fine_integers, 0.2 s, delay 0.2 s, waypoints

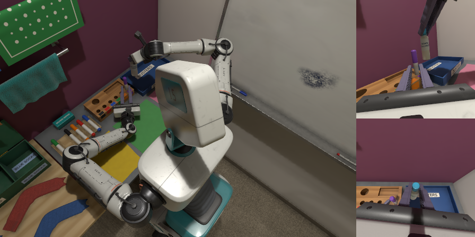R 596 -287 955, 70 -10 -71, -14 -99 0, 23. L 560 -181 830, 75 -67 0, -67 -75 0, 26. Base. Camera -83 300 1799, 27 -46 -85, -78 -62 8
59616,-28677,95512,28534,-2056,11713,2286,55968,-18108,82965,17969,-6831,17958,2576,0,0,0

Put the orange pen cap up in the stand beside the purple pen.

59590,-28680,95541,28493,-2123,11710,0,54093,-17173,88278,17970,-6845,17955,2576,-54,-1,3
